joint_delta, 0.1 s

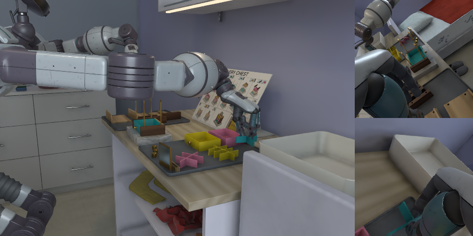R joints 122 28 -91 80 48 -93 99, 940 -160 65, 4 -4 -100, 68 -73 5, 0, tips 21 46 153, 25 73 155, 9 54 80. L joints 120 91 -72 114 127 -77 -54, 542 419 221, 1 -5 -100, -22 97 -5, 23, tips 22 -36 153, 34 -79 154, 9 -80 154. Torso joints 290. Base. Camera 529 -1208 388, 15 96 -23, 99 -15 0

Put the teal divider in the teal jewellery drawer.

R529504514535522456501500t502514495i502486495m500501499 L500501500500500500500501t500500500i500500500m500501500 B500500500
